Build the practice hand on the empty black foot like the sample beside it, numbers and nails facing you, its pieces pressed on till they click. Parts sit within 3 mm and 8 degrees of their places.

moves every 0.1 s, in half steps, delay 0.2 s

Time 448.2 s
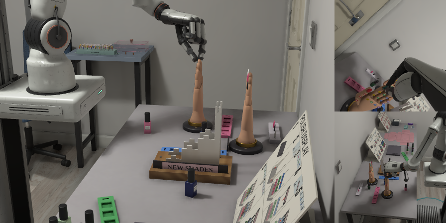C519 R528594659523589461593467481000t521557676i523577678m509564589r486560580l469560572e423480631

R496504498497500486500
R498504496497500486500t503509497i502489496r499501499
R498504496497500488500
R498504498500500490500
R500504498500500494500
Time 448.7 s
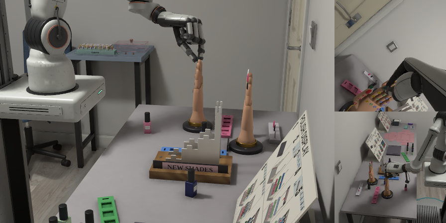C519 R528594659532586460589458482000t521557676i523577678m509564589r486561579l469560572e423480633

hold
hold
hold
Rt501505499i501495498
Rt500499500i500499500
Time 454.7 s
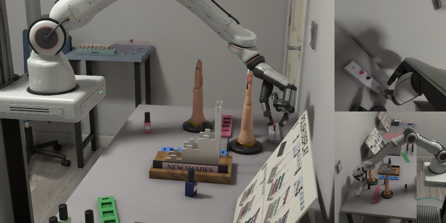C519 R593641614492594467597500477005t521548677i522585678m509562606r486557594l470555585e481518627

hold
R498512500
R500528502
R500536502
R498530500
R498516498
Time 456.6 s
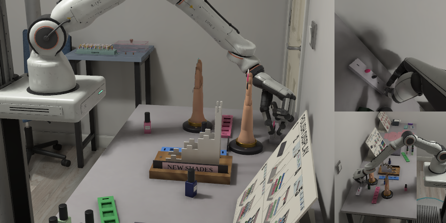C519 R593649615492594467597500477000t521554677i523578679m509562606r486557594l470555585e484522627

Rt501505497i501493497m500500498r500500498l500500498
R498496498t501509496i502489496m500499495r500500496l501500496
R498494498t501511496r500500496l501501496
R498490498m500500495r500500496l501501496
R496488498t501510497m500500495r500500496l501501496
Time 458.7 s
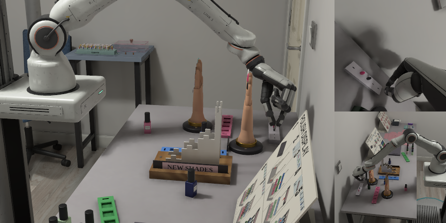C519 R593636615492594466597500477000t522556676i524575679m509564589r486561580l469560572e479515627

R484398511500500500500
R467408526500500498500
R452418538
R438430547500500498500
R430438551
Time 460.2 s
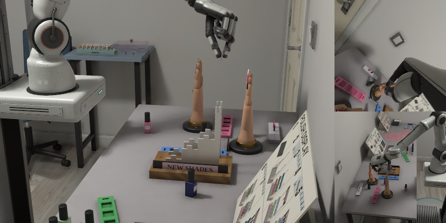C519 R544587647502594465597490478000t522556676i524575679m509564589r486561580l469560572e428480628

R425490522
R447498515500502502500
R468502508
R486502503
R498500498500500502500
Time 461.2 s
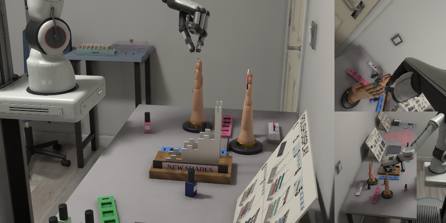C519 R526585653504593464597488478000t522556676i524575679m509564589r486561580l469560572e417478624

hold
hold
R498500498
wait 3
R500506498
R502512498
R502514498
R502512498
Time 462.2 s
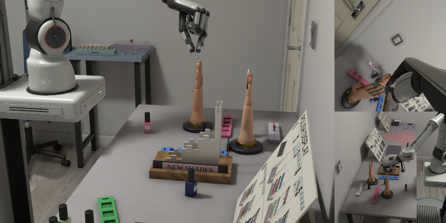C519 R526586653503593464597488478000t522556676i524575679m509564589r486561580l469560572e418478625

R504512496
R506510496500500496500
R500506496497500486500
R492504498495500474500
R490504500497500472500
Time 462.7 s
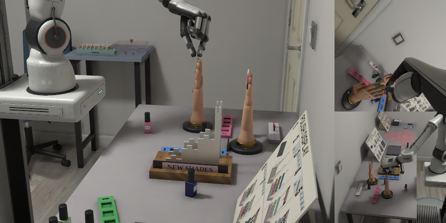C519 R528589653505593464597486478000t522556676i524575679m509564589r486561580l469560572e419478626

R494504500497500476500
hold
hold
hold
hold
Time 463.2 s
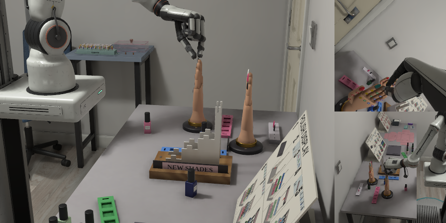C519 R528590653522589461592468479000t522556676i524575679m509564589r486561580l469560572e419478627

R498500496500500498500
R498504496
R500506496
R500506496t503509497
hold
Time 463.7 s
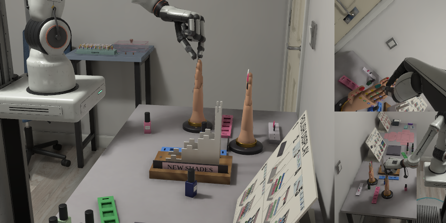C519 R528591653523589461592467479000t522556676i524575679m509564589r486561580l469560572e419479627

R498504498
hold
hold
hold
hold
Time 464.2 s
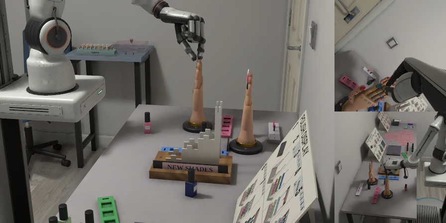C519 R527592653523589461592467479000t522556676i524575679m509564589r486561580l469560572e419479627

Rt501504499i500495498
Rt499500500i500499500
Rt500499500i500501500
Rt500498500i500501500
Rt501498500i500502500
Rt501497500i500503500
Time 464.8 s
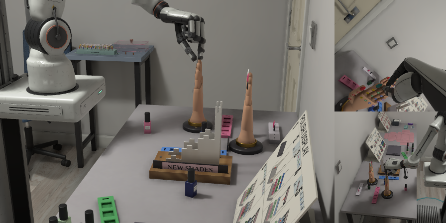C519 R528592653523589461592467479000t522554676i524577679m509564589r486561580l469560572e419479627

Rt500493500i499509499m500498506r500497504l501498504
Ri499508499m500499506r500496505l500498504
Rt499497501i498505500m500499511r500498509l501497508
Rm500500507r500499506l500499505
Rt500501500m500501506l501500504
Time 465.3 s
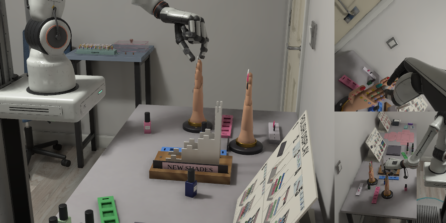C519 R528592653523589461592467479006t521547676i523585678m509562596r486557585l469557577e419479627

R500496496m500500503r500500503l501500502
R500486494508498506500m500500503r500500503l501500502
R502472492523494515500m500500503r500500503l500500502
R508468490533490520500m500500503r500500503l500500502
R517478487535490522500
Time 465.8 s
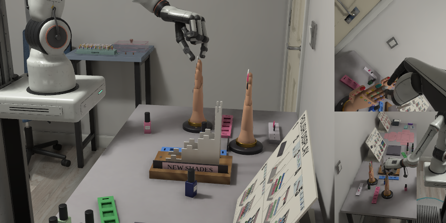C519 R528590652518593468594474478005t521548676i522585679m509562603r486557592l469557582e415478623

R527488489533490520500l501499501
R529492489531490519500l501499501
R523496489529492515500
R514500491516496507500
R504506496506498502500
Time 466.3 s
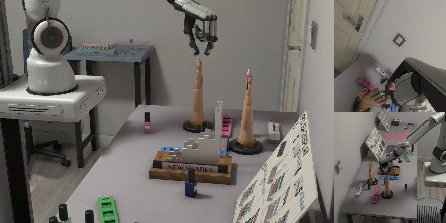C519 R533587651501600497599498483004t521548676i522585679m509562605r486557594l470556584e412477619

R498512500
R498516498
R498522498
R498530496
R496530496
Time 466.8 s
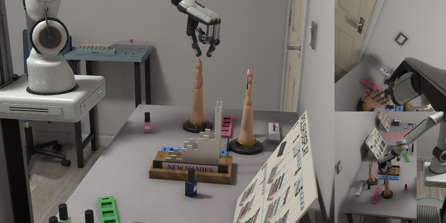C519 R534589652500600500599500484004t521549676i522585679m509562605r486557594l470556584e414477619

Rt501498502
R498530494
Rt502496502
R498528494498502500500
R498508494t502495502
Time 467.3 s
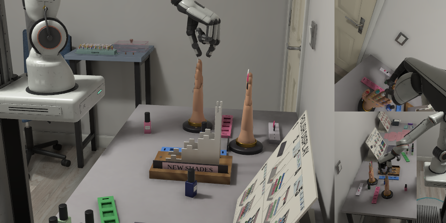C519 R533589652500600501599500484002t520550676i522585679m509562605r486557594l470556584e414477619

R502490494t502494502
R524488491496500498500t502495502
R548496490492502498500t501498500
R569516487488504501500t499502499
R583530484486502503500
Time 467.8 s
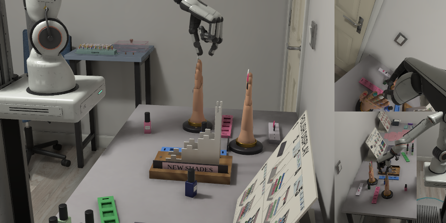C519 R539588650499600498599500483008t523545678i522585679m509562605r486557594l470556584e418478620

R591540482486502503500t499502499
R591546482486504501500
R585550484486504499500
R583554484486502499500
R581558484486502499500
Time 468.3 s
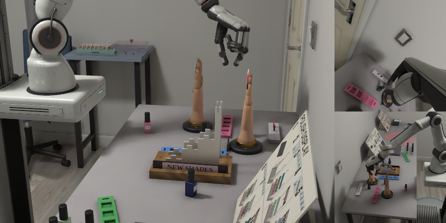C519 R562599646495599485598502480005t522547676i522585679m509562605r486557594l470556584e444486628

R579560484486502499500
R577562484488502499500
R575564484488502499500
R575568484488502499500
R571572487488502499500
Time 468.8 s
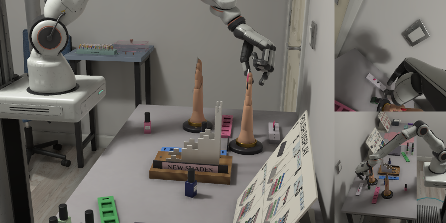C519 R584616641492596474598502478005t522547676i522585679m509562605r486557594l470556584e467503634

R556578489492502498500
R536580492494502496500
R518568495496500496500
R506554498
R500528500
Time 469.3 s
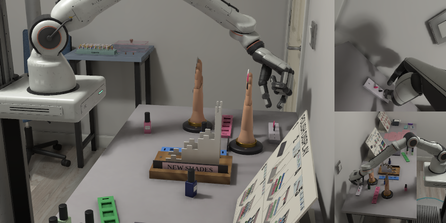C519 R597637639490594467597501476005t522547676i522585679m509562605r486557594l470556584e482523638

R498510500
hold
hold
R498498498
hold
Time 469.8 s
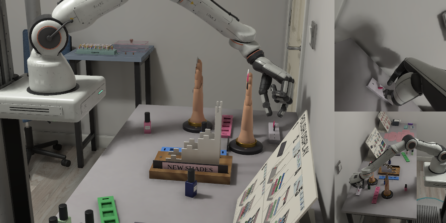C519 R597641639492594467597500477005t522547676i522585679m509562605r486557594l470556584e483525638

hold
R498512498
R498528498
R498534498
R500526500
R498516500
R496508498
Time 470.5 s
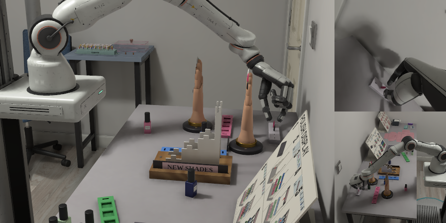C519 R597647639492594467597500477005t522547676i522585679m509562605r486557594l470556584e485529639

R498500498
hold
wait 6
R496496500
hold
hold
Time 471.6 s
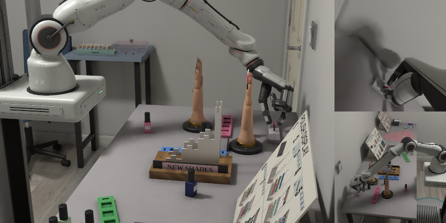C519 R597649639492594467597500477005t522547676i522585679m509562605r486557594l470556584e485529639

hold
R500498496
R500500494
hold
R498498498
hold
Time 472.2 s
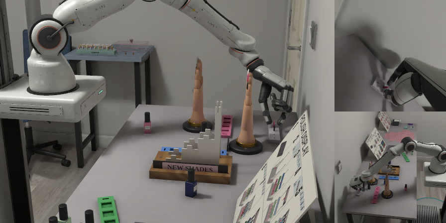C519 R597649638492594467597500477005t522547676i522585679m509562605r486557594l470556584e485530639

hold
Rt500504500i501494500
hold
Rt500504500i501493500
Rt500504500i501493500
Rt500504500
Rt499504500
Rt500501500i501496499
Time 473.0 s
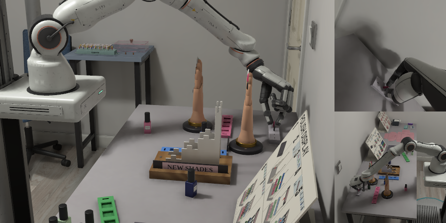C519 R597649638492594467597500477000t522553677i523576679m509562605r486557594l470556584e485530639

Rt500504499i501492498m500499499r500500499l500500499
Rt501508497i502489496m500499495r500500496l500500496
Rt501510496i502488496l501501496
Ri501490496m500500495r500500496l501501496
Rt501511497i501489497m500500495r500500496l501501496
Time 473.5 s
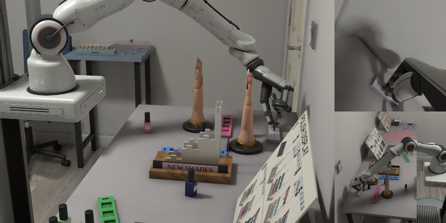C519 R597649638492594467597500477000t522554677i524573678m509562602r486557591l470556582e485530639

R498496498r500500496
R498494498m500500496r500501496l500501497
R498490498t501510497m500500496r500501496l500501497
R498488498
R498488498m500500496r499501496l500501497
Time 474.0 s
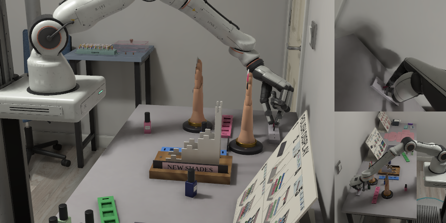C519 R597648638492594467597500477000t522554676i523574678m509562595r486558585l470557577e485529638

R498488498
R496490500m500501497r499501497l500501498
hold
R498496498m500502498r500502499
hold
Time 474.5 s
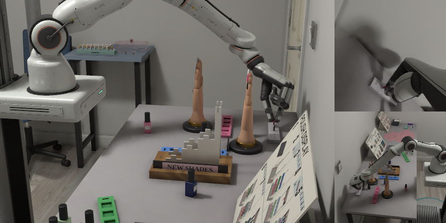C519 R597646639492594467597500477000t522554676i523574678m509562590r486559581l469559573e484528638

hold
hold
R496476500
R496450500
R490420500
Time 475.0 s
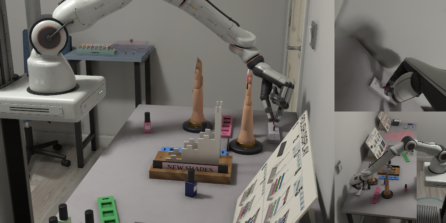C519 R597644638492594467597500477000t522554676i523574678m509564589r486560580l469559573e484527638

R478410499
R460406502500500498500
R440414505500500498500
R426422508500500498500
R420428508498500498500
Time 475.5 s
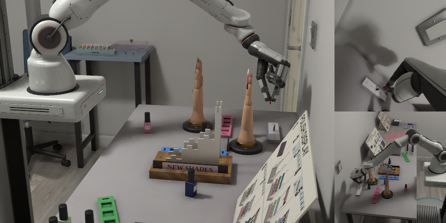C519 R588620640495594467597497477000t522554676i523574678m509564589r486560580l469559573e473510637

R416432508498500498500
R416434506
R414434506500500500500
R412438508498500498500
R408442508
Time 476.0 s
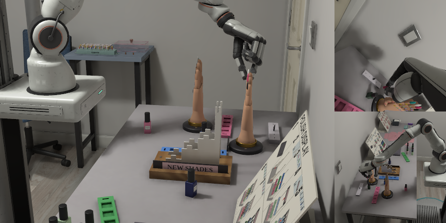C519 R566602642499594466597493478000t522554676i523574678m509564589r486560580l469559573e452491634

R406444508498502500500
R404448509500500498500
R402456509500500498500
R402466509498502500500
R404474511498500500500
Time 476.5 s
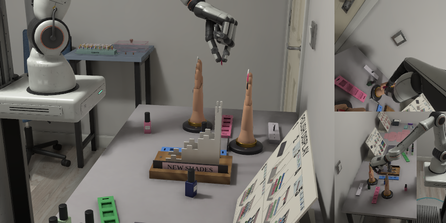C519 R544590644503594465597489478000t522554676i523574678m509564589r486560580l469559573e428480627

R420486508498500500500
R442496505
R468502502500502502500
R486502501
hold
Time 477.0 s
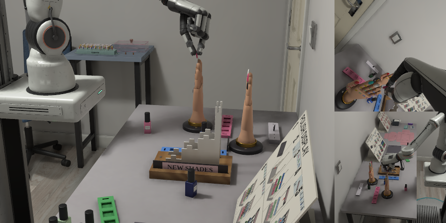C519 R526586646505593464597487478000t522554676i523574678m509564589r486560580l469559573e415478622

R498500498500500502500
hold
hold
R500498498
hold
hold
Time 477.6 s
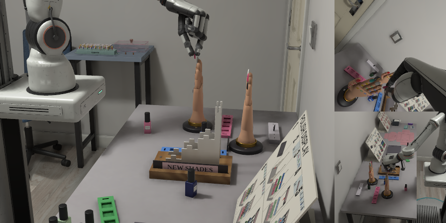C519 R526586646504593464597488478000t522554676i523574678m509564589r486560580l469559573e415478622

hold
hold
R500500498
Rt502511497r500501499
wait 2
R500506498
R500512500
R500516500500498500500
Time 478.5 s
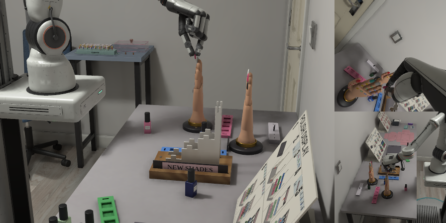C519 R526587647504593464597488478000t522555677i523574679m509564589r486561580l469559572e415478622

R502514498
R504512496
R504508496500500498500
R500506498497502486500
R494504498495502474500
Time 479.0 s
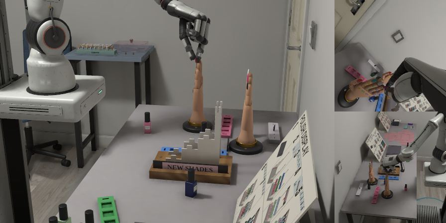C519 R527591646504593464597488479000t522555677i523574679m509564589r486561580l469559572e417478623

R492504500495500472500
R494504500497498476500
R496502498499500486500
hold
hold
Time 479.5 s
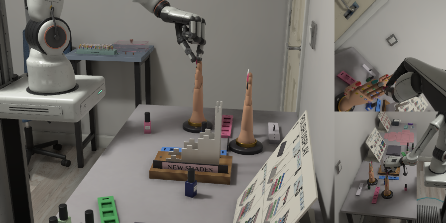C519 R527592647522589461593468480000t521555676i523574679m509564589r486561580l469559572e417478624

hold
R500502496
R500504496
R500506498
R500506498
